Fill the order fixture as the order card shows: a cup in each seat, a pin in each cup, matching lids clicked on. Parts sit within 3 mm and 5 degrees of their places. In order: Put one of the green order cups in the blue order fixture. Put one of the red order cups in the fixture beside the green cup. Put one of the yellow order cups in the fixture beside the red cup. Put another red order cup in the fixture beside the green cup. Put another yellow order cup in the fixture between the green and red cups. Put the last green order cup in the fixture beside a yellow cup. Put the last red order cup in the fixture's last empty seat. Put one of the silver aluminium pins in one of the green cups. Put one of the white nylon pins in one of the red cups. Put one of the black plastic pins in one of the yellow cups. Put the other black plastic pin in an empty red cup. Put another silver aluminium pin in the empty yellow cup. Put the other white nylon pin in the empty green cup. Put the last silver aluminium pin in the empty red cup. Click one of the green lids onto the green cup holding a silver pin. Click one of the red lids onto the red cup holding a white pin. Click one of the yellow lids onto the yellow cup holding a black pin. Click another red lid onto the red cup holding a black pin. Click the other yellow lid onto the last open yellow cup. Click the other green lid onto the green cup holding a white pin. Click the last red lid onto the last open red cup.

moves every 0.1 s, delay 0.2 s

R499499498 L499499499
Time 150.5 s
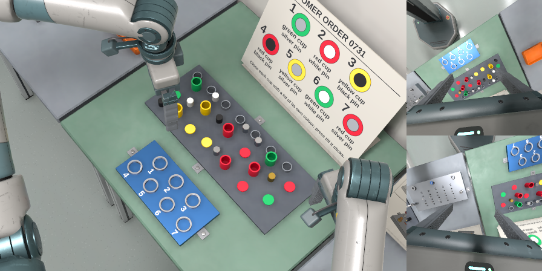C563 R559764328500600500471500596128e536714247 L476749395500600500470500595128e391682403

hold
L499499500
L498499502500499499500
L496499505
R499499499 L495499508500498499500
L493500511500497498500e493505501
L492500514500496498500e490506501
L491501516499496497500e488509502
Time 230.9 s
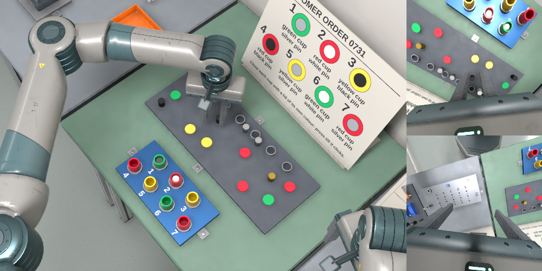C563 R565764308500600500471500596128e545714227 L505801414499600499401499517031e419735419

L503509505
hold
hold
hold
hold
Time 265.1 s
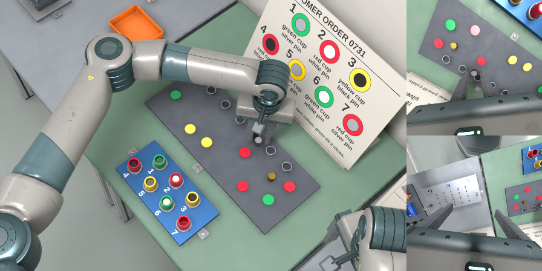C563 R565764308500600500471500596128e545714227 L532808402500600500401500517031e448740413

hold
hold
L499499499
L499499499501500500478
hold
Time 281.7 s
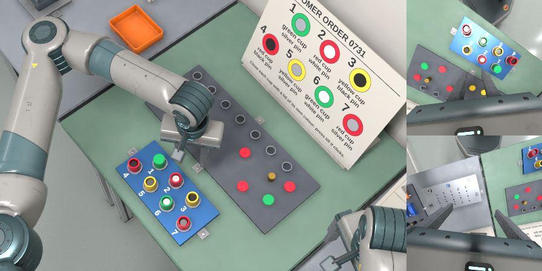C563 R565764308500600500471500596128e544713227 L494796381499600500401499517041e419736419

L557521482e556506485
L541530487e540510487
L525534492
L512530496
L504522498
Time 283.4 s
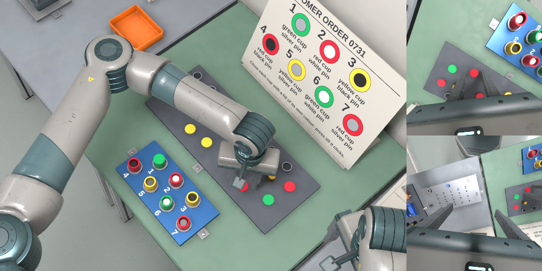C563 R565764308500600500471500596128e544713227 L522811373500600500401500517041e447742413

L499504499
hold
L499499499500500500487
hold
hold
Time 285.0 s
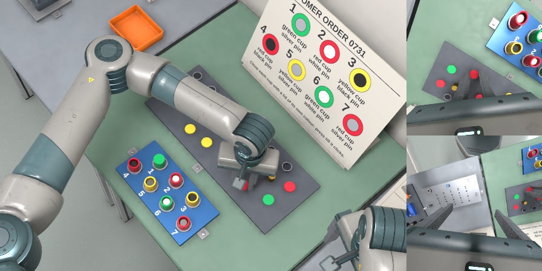C563 R565764308500600500471500596128e544713227 L521811373500600500401500517026e446742413

L440483502e450492515
L434491503
L435496502
L438499502
L447501501
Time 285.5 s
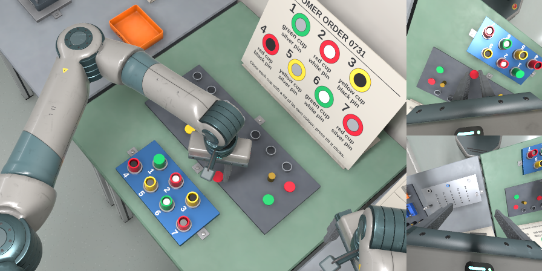C563 R565764308500600500471500596128e544713227 L503801374501600500401501517026e430738418

L456502501
L469504500
L481505500
L490504499
hold
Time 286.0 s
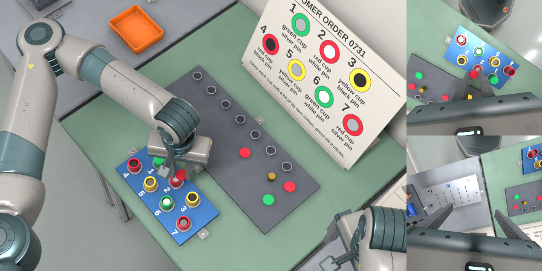C563 R565764308500600500471500596128e545713227 L483801375500600500401500517026e412738420

hold
hold
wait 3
L500501499
L500503499
L499505499
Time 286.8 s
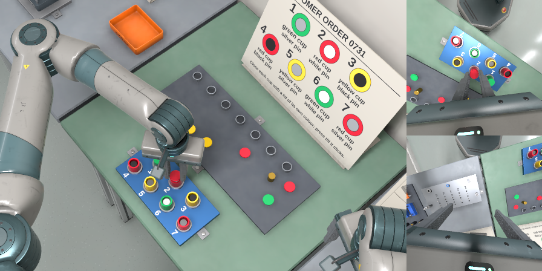C563 R565764308500600500471500596128e545713227 L481802375500600500401500517026e409738420

L499506499
L499505499
L499504498
L500503498
L500503499
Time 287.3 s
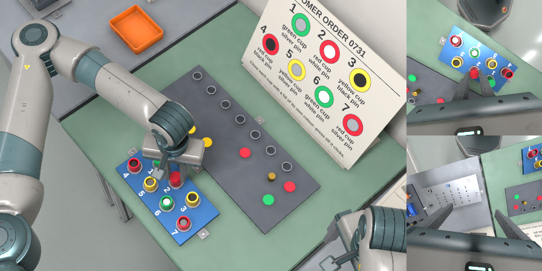C563 R565764308500600500471500596128e544713227 L481805375500600500401500517026e409739420

L500504499
L499506499
L499508499
L499509499
L499509499
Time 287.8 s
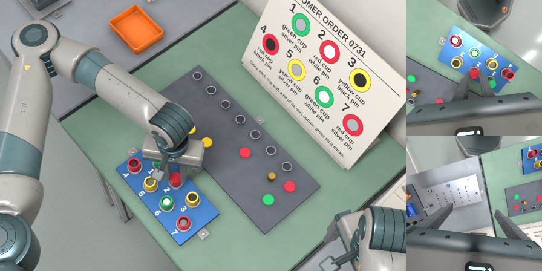C563 R565764308500600500471500596128e544713227 L481805375500600500401500517026e409739420

hold
hold
L499500499
L499493499
L499492499
hold
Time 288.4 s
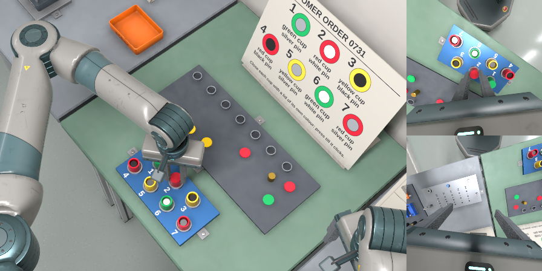C563 R565764308500600500471500596128e544713227 L481806375500600500401500517026e409739420

L499494498
hold
hold
hold
L500502499
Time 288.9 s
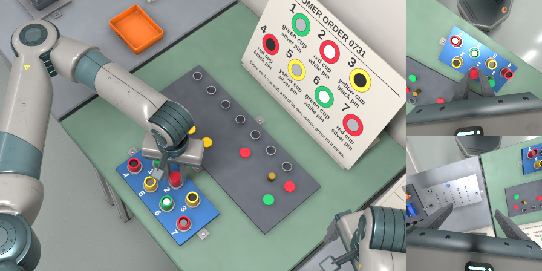C563 R565764308500600500471500596128e545713227 L481804375500600500401500517026e409739420

L499504499
L499505499
hold
hold
L500499499500500500512
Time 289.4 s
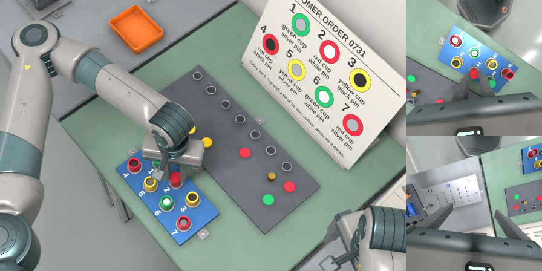C563 R565764308500600500471500596128e544713227 L481805375500600500401500517026e409739420

hold
hold
L499499499
L499498499
L499494499
L500488500500500500503
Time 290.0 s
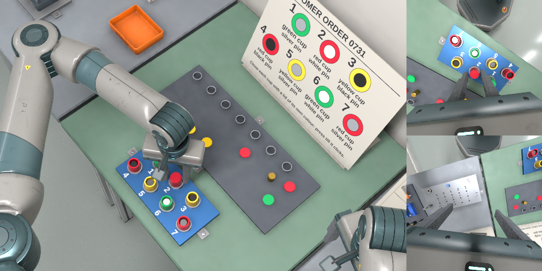C563 R565764308500600500471500596128e544713227 L481806375500600500401500517038e409739420

L505480507
L512475517
Re499500503 L521478531e506492500
L528485541
L533493549
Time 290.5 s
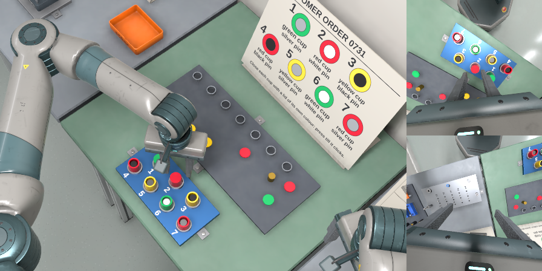C563 R565764308500600500471500596128e545713227 L483800378500600500401500517041e409738420

L534500550
L531511546501500499500
L525521538
L517528526
L510529515
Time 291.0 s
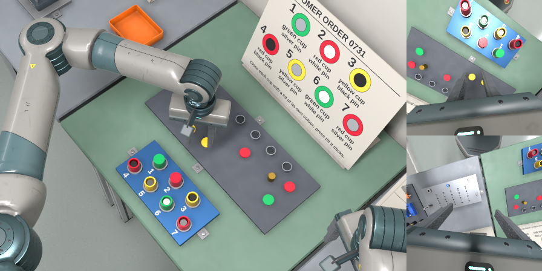C563 R565764308500600500471500596128e544713227 L496799397499600499401500517041e414737420

L505524507
L502517502
hold
L500504499
L499501499
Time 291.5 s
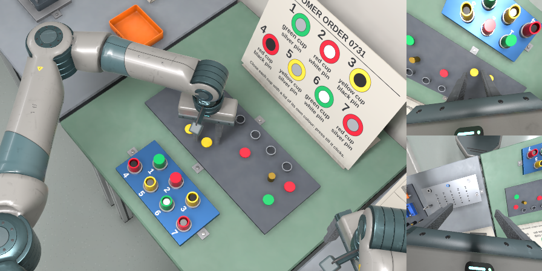C563 R565764308500600500471500596128e544713227 L500809403500600500401500517041e416740420

hold
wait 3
L499502499
L499506499
L499509499
L500510499
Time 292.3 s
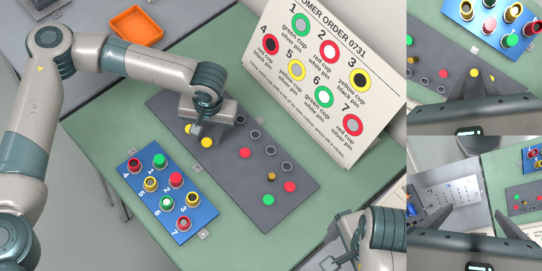C563 R565764308500600500471500596128e544713227 L500810403500600500401500517041e416741420

L500507499
hold
hold
L499499499500500500487
hold
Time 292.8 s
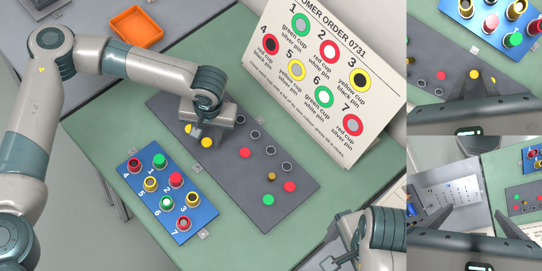C563 R565764308500600500471500596128e544713227 L500814403500600500401500517041e416742420

hold
hold
L500499499500500500486
hold
hold
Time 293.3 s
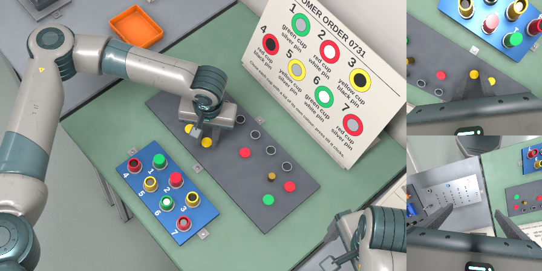C563 R565764308500600500471500596128e544713227 L500814403500600500401500517028e416742420

hold
L499493499
L499486497
L498473492
L496464484e504489500
Re500504503 L493464468e505488500
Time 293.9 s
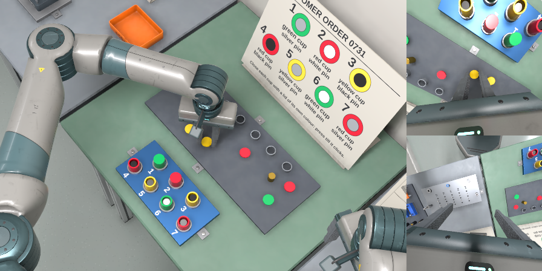C563 R565764308500600500471500596128e544713227 L500813403500600499401500517026e416741420

L489472452
L487483441
L486491435
L485496436
L486499439
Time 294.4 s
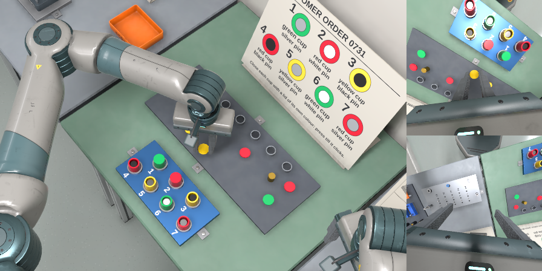C563 R565764308500600500471500596128e545713227 L497801390501600500401501517026e417738420

L487501448
L490502456
L493504470
L496505480
L497504490
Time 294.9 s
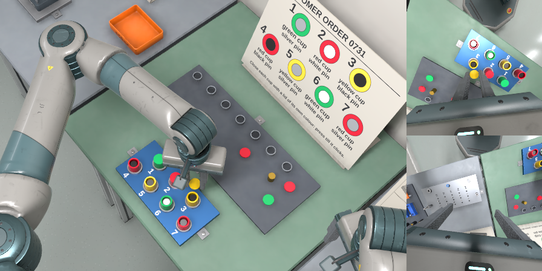C563 R565764308500600500471500596128e545713227 L492801367500600500401500517026e425738419

hold
hold
hold
hold
hold
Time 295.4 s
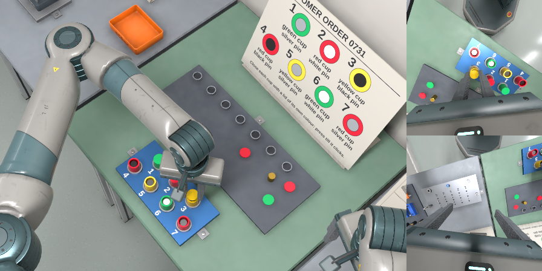C563 R565764308500600500471500596128e544713227 L491802363500600499401500517026e427739418

hold
L499501498
L500503498
L500505498
L500506499
L499505499
L499504499e502500499
L499504498e501498500
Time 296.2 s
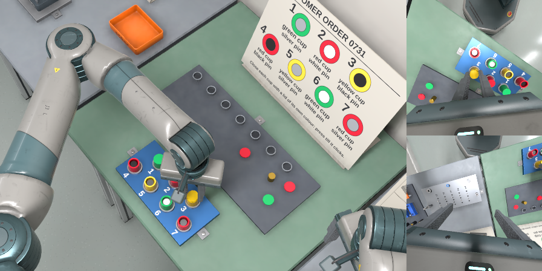C563 R565764308500600500471500596128e545713227 L491804363500600499401500517026e427740418

L499504498e502500499
L499504499
L499506499
L499508499
L499510499
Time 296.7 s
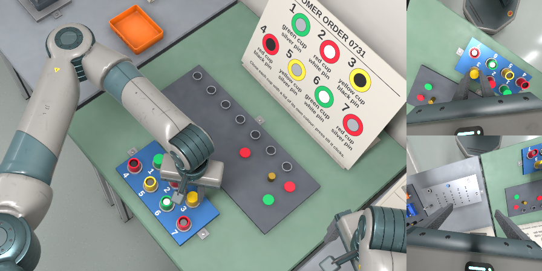C563 R565764308500600500471500596128e545713227 L491805363500600500401500517026e427739418

hold
hold
hold
L500500499
L499493499
L499492499
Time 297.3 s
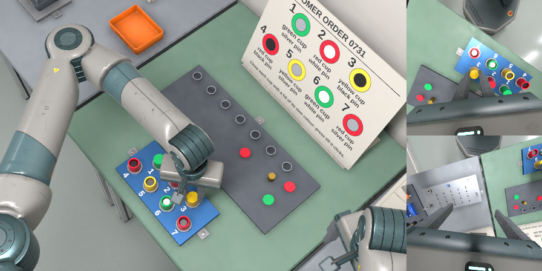C563 R565764308500600500471500596128e545713227 L491806363500600500401500517027e427740418

hold
L499494498
hold
hold
hold
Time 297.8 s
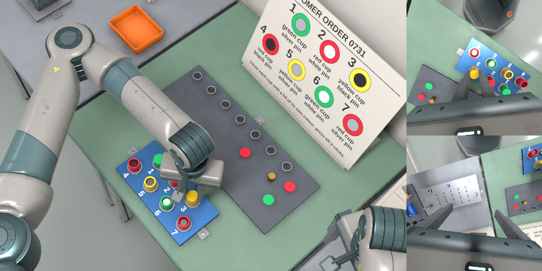C563 R565764308500600500471500596128e545713227 L491804363500600499401500517027e427739418

L499502499
L499505499
L499505499
hold
L500501499
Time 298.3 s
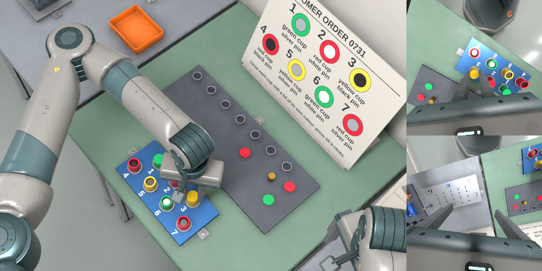C563 R565764308500600500471500596128e545713227 L491805363500600499401500517027e427739418

L500500499501500500512
hold
hold
hold
L499498498
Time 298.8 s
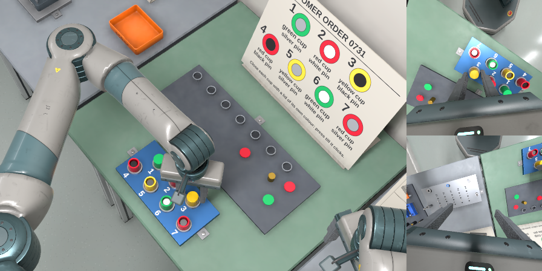C563 R565764308500600500471500596128e545713227 L491806363500600500401500517039e427740418

L499493499
L501486500500500500503
L507475506
L515467514
L526470526
L537479536
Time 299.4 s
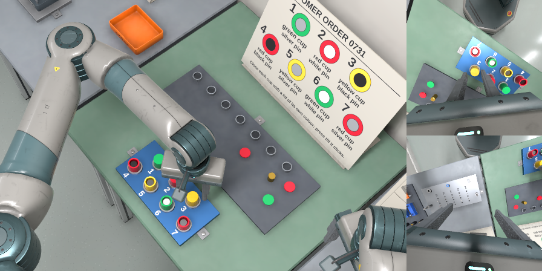C563 R565764308500600500471500596128e545713227 L492801364500600500401500517042e428739418

L544489544e516495496
L547495548e518496496
L548499549
L548503548
L542515543
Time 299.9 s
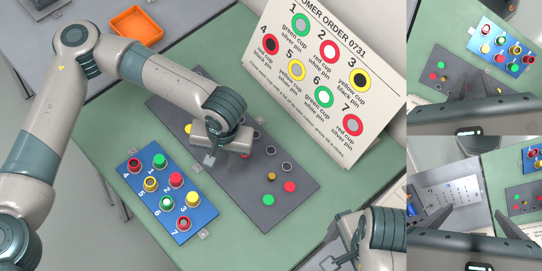C563 R565764308500600500471500596128e545713227 L508795379499600499401499517042e432736417

L534527535
L523535524
L513536514
L506529506
L502520502
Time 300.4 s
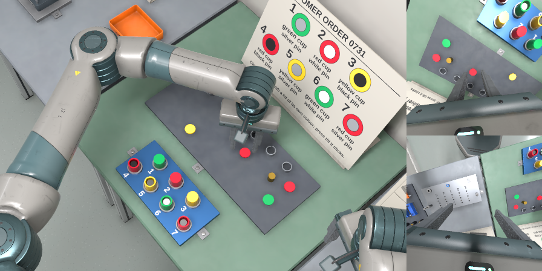C563 R565764308500600500471500596128e545713227 L523803394499600499401499517042e440738415

L501511500
hold
hold
hold
hold
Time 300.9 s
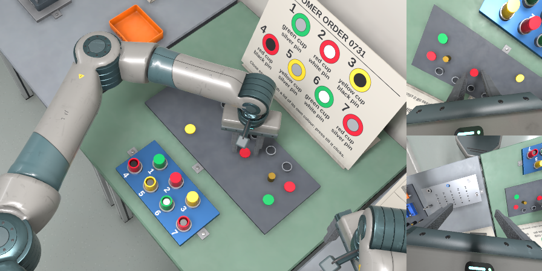C563 R565764308500600500471500596128e545713227 L524810395500600500401500517042e441742415

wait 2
L499502499
L499506498
L499509498
L499510499
L499507499
hold
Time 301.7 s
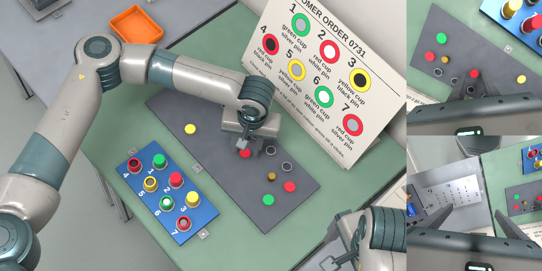C563 R565764308500600500471500596128e545713227 L524812395500600500401500517042e441743415

hold
L499499499500500500487
hold
hold
hold
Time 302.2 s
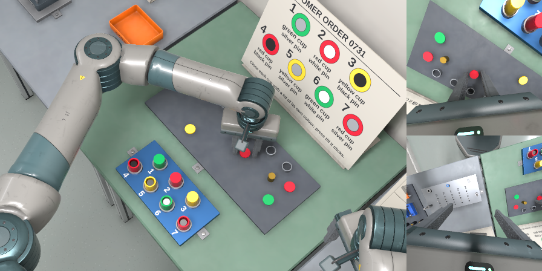C563 R565764308500600500471500596128e545713227 L524814395500600500401500517028e441743415

L500499498500500500486
hold
hold
L499499499
hold
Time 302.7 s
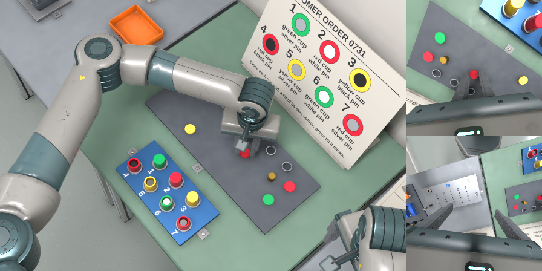C563 R565764308500600500471500596128e545713227 L524814395500600500401500517026e441743415

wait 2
L499492499
L498484499e501493500
L491471497e495487502
L480462496e486483505
L462465493
L446473491
